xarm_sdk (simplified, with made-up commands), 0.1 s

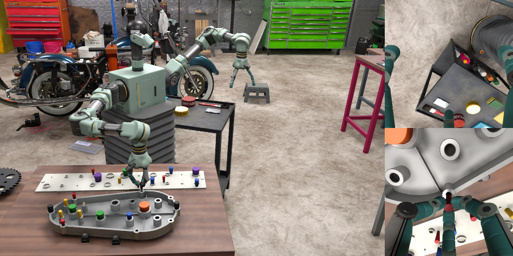R 525 -428 1084, 0 0 -100, -99 17 0, 9, tips 0 -13 146, 11 6 147, -11 6 147. L 413 435 1300, 0 0 -100, 0 -100 0, 142, tips 0 82 147, 71 -41 147, -71 -41 147. Base. Camera 1482 -1204 1909, -60 68 -42, 75 66 1
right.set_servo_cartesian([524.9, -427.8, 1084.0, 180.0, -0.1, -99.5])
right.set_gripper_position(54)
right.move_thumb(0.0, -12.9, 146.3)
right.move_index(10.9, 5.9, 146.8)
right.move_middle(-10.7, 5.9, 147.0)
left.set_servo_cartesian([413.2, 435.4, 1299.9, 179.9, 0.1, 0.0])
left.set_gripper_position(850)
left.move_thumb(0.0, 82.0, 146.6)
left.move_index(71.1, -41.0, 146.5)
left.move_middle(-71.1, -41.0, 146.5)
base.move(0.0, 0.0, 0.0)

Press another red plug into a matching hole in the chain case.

right.set_servo_cartesian([524.9, -427.6, 1082.7, 180.1, 0.0, -99.5])
right.set_gripper_position(0)
right.move_thumb(0.0, -7.6, 143.9)
right.move_index(3.0, 1.3, 142.5)
right.move_middle(-2.6, 1.2, 142.6)
left.set_servo_cartesian([413.9, 435.5, 1299.7, 180.0, 0.1, 0.0])
base.move(-0.1, 0.1, 0.0)
